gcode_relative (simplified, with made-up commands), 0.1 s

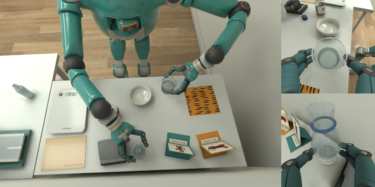R 757 46 873, 59 53 -61, 67 -75 0, 59, tips 0 -40 145, 12 35 147, -12 37 147. L 450 212 856, 18 -70 -69, -97 -25 0, 77, tips 0 49 146, 12 -45 147, -12 -44 147. Camera 807 66 1572, -40 0 -92, 4 100 -2

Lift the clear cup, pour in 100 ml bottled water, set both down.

T1 G91 G1 X-5.3 Y-4.5 Z6.0 A0.0 B0.0 C0.0 S90.6
T1 M100 (thumb) 0.0 -1.6 0.1
T1 M100 (index) 0.0 2.9 0.0
T1 M100 (middle) 0.0 3.1 0.1
T2 G91 G1 X-1.4 Y6.0 Z6.5 A0.0 B0.0 C0.0 S106.0
T2 M100 (thumb) 0.0 1.7 0.0
T2 M100 (index) 0.0 -2.6 0.0
T2 M100 (middle) 0.0 -2.6 0.0
